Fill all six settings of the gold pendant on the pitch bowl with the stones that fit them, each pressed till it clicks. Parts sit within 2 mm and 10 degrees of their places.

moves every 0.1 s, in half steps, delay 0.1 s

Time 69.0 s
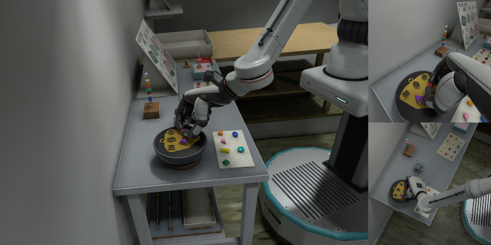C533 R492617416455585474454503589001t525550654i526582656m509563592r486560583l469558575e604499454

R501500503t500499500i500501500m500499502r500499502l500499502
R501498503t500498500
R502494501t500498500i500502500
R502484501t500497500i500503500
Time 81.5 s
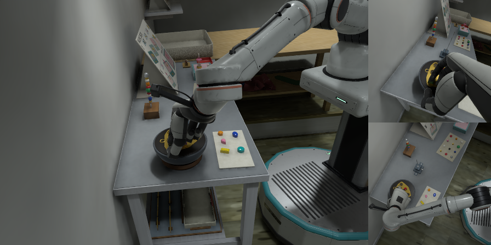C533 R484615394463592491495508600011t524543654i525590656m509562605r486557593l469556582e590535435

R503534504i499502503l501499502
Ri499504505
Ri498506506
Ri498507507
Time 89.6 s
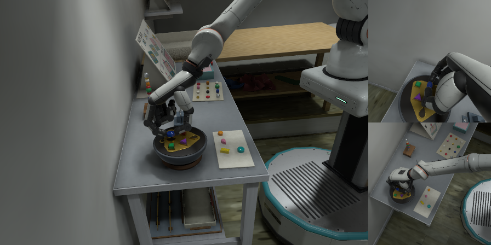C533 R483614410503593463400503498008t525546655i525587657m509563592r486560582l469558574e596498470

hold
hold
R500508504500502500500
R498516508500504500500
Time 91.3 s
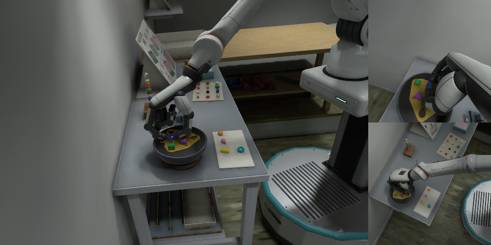C533 R483618410503593463400503500009t525545654i526587656m509563593r486560583l469558575e594499470

R503484502t500497500i500503500
R503472502t499495500i499505500m500500502r500499502l501500501
R511470501499500497500m500499507r500499503l501498504
R520480502m500500508r499501505l501498504
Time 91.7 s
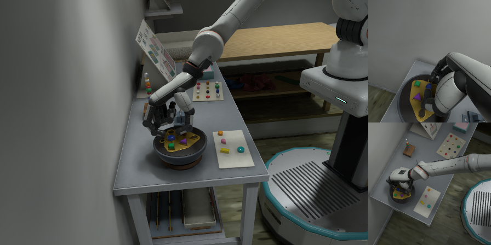C533 R483614410503593463400503500015t525541654i525592656m509563595r486559585l469557577e596498470

R527490501498500495500m500500508r499501505l501498504
R531494499499500493500r500500503l501499503
R525502500501500494500r500499502
R516508500500498496500m500500502r500499502l501500502
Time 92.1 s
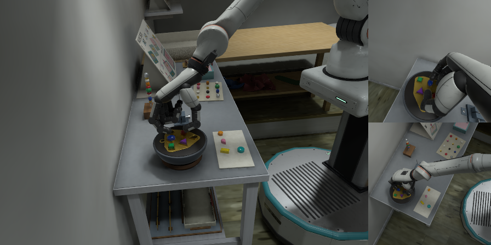C533 R489612410506592462400507500018t524539654i524594656m509562604r486560590l470555582e599495471

R509516500l500500502
R504522500r500499502l500501502
R504528500
R509536500501500498500i499501502r500499501
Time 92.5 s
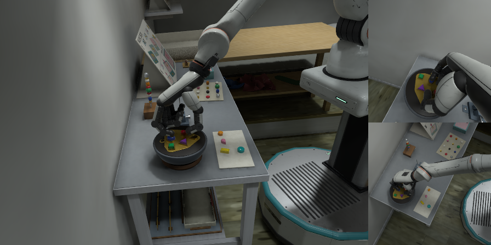C533 R490615410507592462400508500017t524539654i525592654m509562605r486559592l469555584e599496471

R512534500r500499501
Ri498504505
Ri498505506
Ri498506507
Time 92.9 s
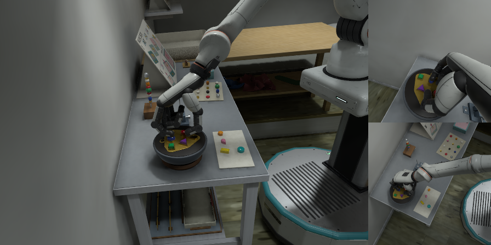C533 R490616410505593462400505500016t524539654i525591653m509562605r486557594l469556585e598496470

R514528499t500503500i498503505
R516516500t500505501i499500504
R520500505i499498503
R534480517498494495500t500499500i500500501
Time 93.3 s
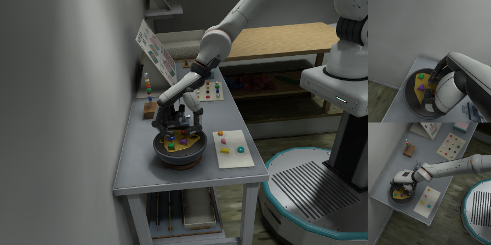C533 R491615410506593463400506500013t524543655i524593656m509562606r486557594l469556585e599495470

R547464531496488495500t500501499i500498499m500500499r500500499l501500499
R547464538494484499500t501505498i501496498m500500495r500500496l501500496
R545484539494482499500t501507498i501495498r500500496l501501496
R543498538494482499500t500499501i500501501m500500502r500500502l500500501
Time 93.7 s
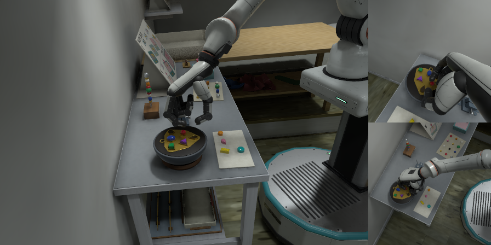C533 R500610416510592461401507491008t525546654i525589655m509562602r486557591l470556582e605489475

R547502543493480501500t500499501i500500501m500500503r500500502l500500502
R552508546493476501500t499496501i499501501m500500503r500500503l500500503
R555514549491472500500m500500501l501500501
R553518553491470500500
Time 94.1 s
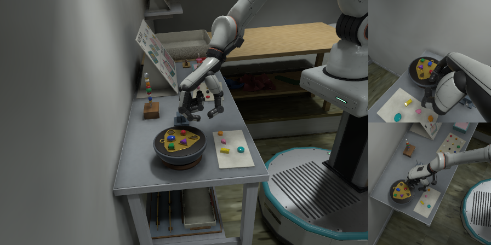C533 R511611425516590459403505474009t525545654i525589656m509562604r486557593l469556584e609486481

R547524559491470500500
R539530565490472497500
R523540561491474495500
R509550549493478496500
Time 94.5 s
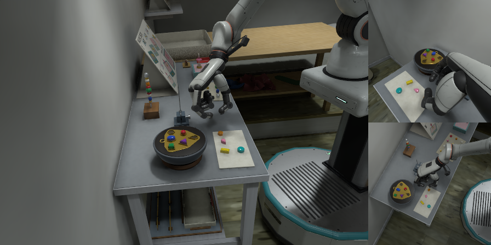C533 R520616436523588458410503457010t524544654i525589656m509562605r486557593l470556584e606487488

R502548529495486497500
R502540513498492499500
R503522502500496500500
R504508500500498500500
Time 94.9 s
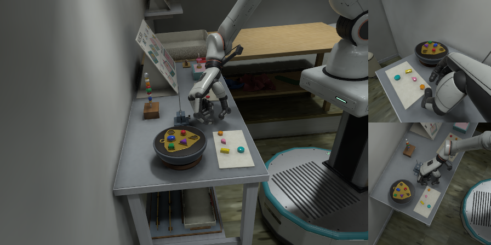C533 R521626443530586458416502446010t524544654i525589656m509562605r486557593l470556584e596494492

hold
hold
R501500498
R505506487
R512516475
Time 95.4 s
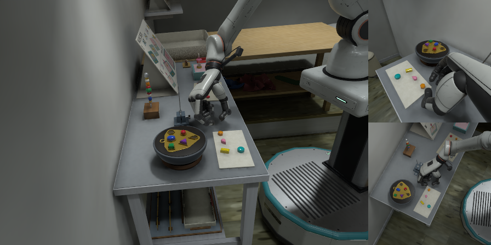C533 R522627443530586458416502445010t524544654i525589656m509562605r486557593l470556584e595495492

R515526469
R512532475500500500500
R509530484
R506522494
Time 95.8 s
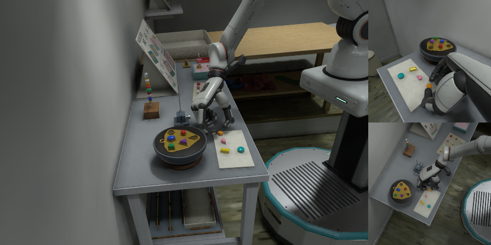C533 R524633437531586459417503445010t524544654i525589656m509562605r486557593l470556584e593497489

R503510499
Ri500500501
hold
Rt500501501
Rt500503501i500499501
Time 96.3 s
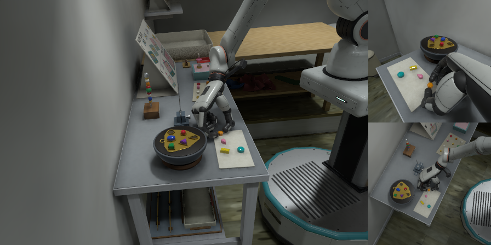C533 R524635436530586458416502445010t524544654i525588656m509562605r486557593l470556584e592498488

Rt500505501i500496501
hold
Rt499504500i500495500
Ri500495500
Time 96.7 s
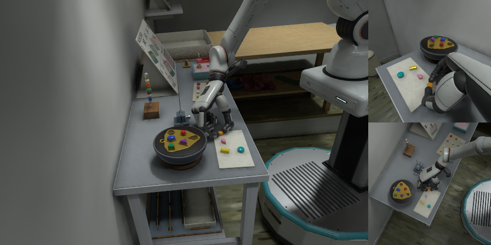C533 R524635436530586458416502445004t525548655i525585657m509562605r486557593l470556584e592498488

Rt499498500i500499500
Rt500500499i500498499m500500499r500500499l500500499
Rt500503498i501497498m500500496r500500496l500500496
Rt501505498i501496498m500500495l501500496
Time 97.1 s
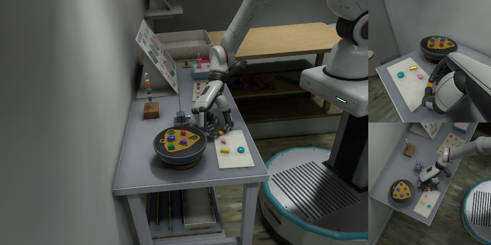C533 R524635436530586458416502445003t525548654i525583656m509562604r486557593l470556584e592498488

Rm500500495r500500496l501501496
Rt500505498i500495498m500500495r500500496l501501496
Rm500500496r500501496
Rm500500496r500501496l500501497
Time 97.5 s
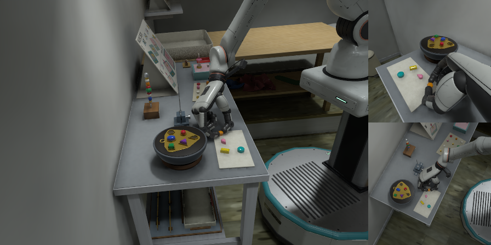C533 R524635436530586458416503445002t525549654i526583656m509562597r486557587l470557578e592498488

R503500502m500500496r500501496l500501497
R503488502m500500496r500501496l500501497
R503474502m500500496r500501496l500501497
R505452503t500503499i500497499m500501497r499501497
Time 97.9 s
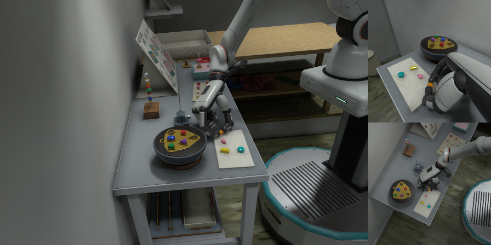C533 R524634436530586458416503445002t525549654i526583656m509562592r486558582l469558574e592498489

R513436505t500502499m500502498r499502499
R530426512500502500500i500498500m500501501r499501501l501500501
R537426516i500497499
R497438501499504497500t501504499
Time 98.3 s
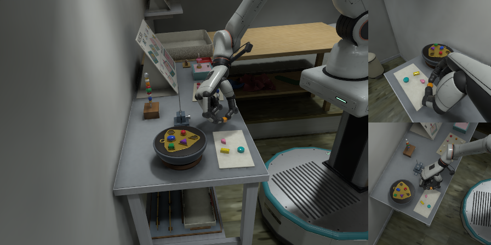C533 R529620438529586458416502446003t525549654i525583656m509563591r485560581l469559574e602490490

R448458478499504497500i501496498m500500499r500501499l500500499
R418474466501502498500t501505498m500501498r500501498
R410482463500504500500t500504498
R410486461500504500500r500501499l500501499
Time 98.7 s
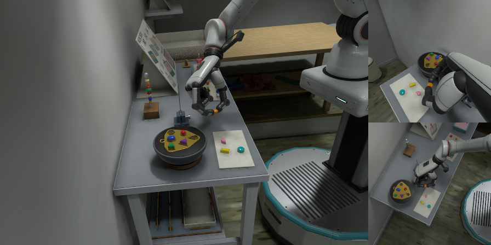C533 R517611433529586457414503449003t525549654i526583656m509564590r486560580l469559573e604489488

R409486462499506502500t501505498i501495498r500501499
R407490461499506502500
R412494464499506502500i501494498
R423502466500506504500t500506498
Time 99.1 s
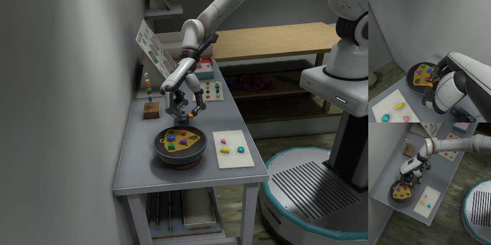C533 R496610425529585456413505451003t525549654i526582656m509564590r486561580l468560572e593498485

R434508470500506504500
R455514482
R477518492
R491512495
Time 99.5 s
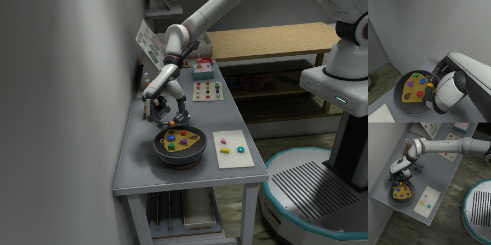C533 R484612419528586456412504453003t525549654i526582657m509564590r486561580l468560572e584507481

hold
Rt501505499i500496498m500500499
R502498501499502502500t501503499i500497498m499500500
Rt501502499i500498499m500499502r500499502l501499502
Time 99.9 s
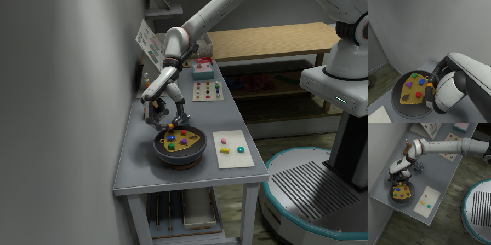C533 R483613419526586456411503454003t525549655i526582657m509564589r486561580l468560572e583508481

Rm500499504r500499503l501498503
R502500501m500499504r500499503
R501508503500494500500t500503499r500499502l501499502
R500516504500488500500
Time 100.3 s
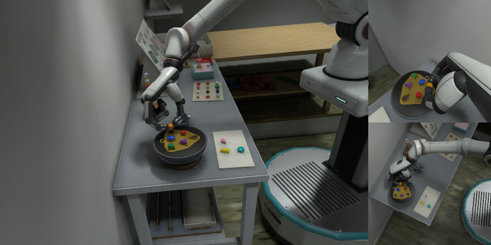C533 R483614419526586455411503454003t525549655i526582657m509563593r486560583l469558575e583508481

R498518503
R501512503m500500501
R502508501t500504498i500497498
R502506501t500503499i500497499
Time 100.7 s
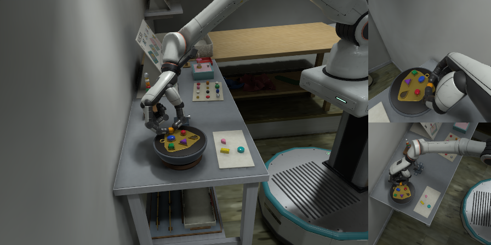C533 R483617419528586457414503449003t525549655i526582656m509563594r486559584l469558576e580512481

hold
hold
R502502501500498500500t500502499i500498499
R502500501t500500499i500500499
R502498501t500499500i500501500
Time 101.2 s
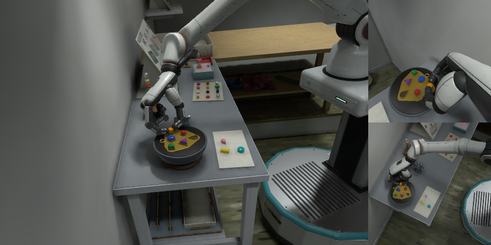C533 R483618419528586457414503449003t525549654i526582656m509563594r486559584l469558576e580512481

R503494502t500498500i500502500
R503484502t500498500i500502500
R503474502t500497500i499503500
R507472504501500498500t500496500i499506500m500500503r500499503l500499502
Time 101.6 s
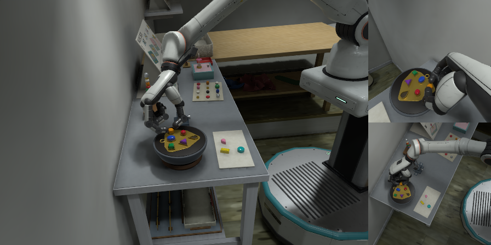C533 R483616419528586457414503449006t525546654i526585656m509563594r486559584l469558576e581512481

R514478508502500497500t499497500m500499507r500501505l501498506
R523488513503500495500m500499507r500500505
R525496516504500493500m500500507r500501504l501499505
R521504512503500495500m500500503r500500503
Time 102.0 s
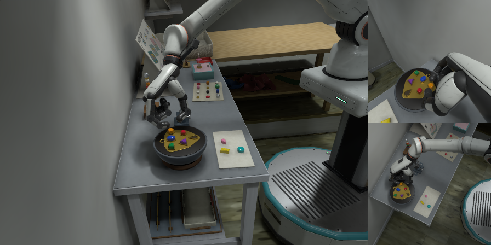C533 R486612421531585458414506449012t524543654i525590656m509561601r486559589l470555581e583508482

R514508508502500497500m500500503r500500503l500500502
R508514502r500499502l500500502
R504522500
R506528497r500499501
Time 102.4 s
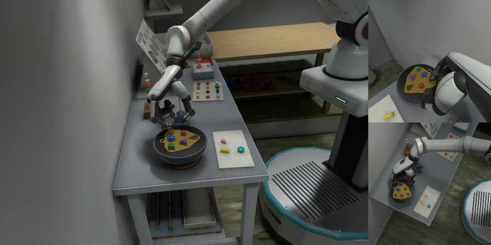C533 R489615423532585459414508450012t524543654i525590655m509561605r486559592l470555584e584507482

R510536499i499501502r500499501
R513534498i499503504
R513532501
R513532501503498495500i498505506
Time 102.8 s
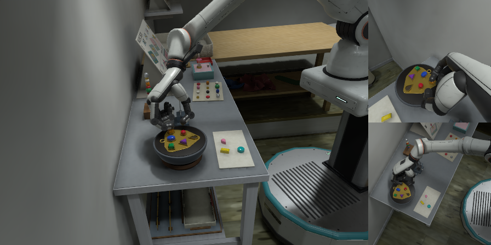C533 R488616422530586458414506450010t524543654i526587652m509561605r486558593l470555585e583508482

Ri497506507
Ri497507508
R514528499t500502500i498505506
R516516500i499504504
R521500503t500504499i499501502m500500498r500500498l501501498
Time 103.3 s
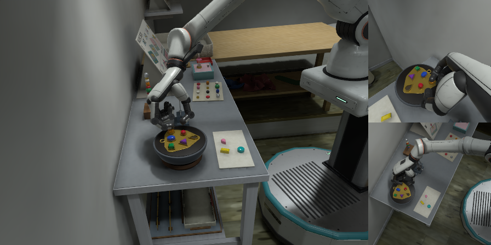C533 R488616422530586458414506449009t524544654i526588654m509561605r486558593l470555585e583508482

R542480510501506494500t501506498i500497500m500500495r500500496l501501496
R566466517499516497500r500500496
R576468524499524502500t501504499i501496499m500500495r500500496l501501496
R581490527499528502500t499496502i499501502m500500503r500500503l500500503
